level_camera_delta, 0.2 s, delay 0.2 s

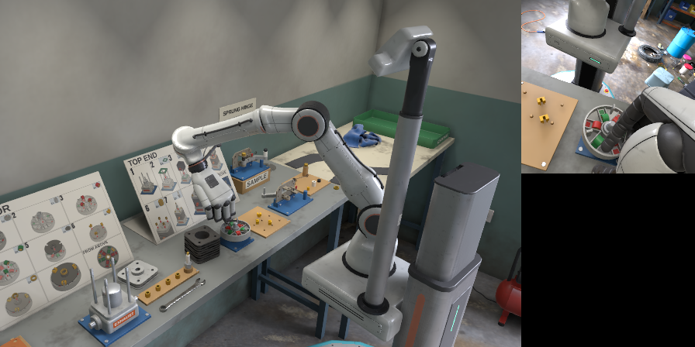R -92 797 1322, 6 96 29, 67 17 -72, 9, tips 21 45 176, 22 88 178, 8 62 106, -14 57 94, -30 55 84. Base. Camera 875, 2 43 90, 100 -5 0

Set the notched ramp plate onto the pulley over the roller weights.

R495492497500500500501t500500500i502501500m498500500r500501499l500500499 B500500500
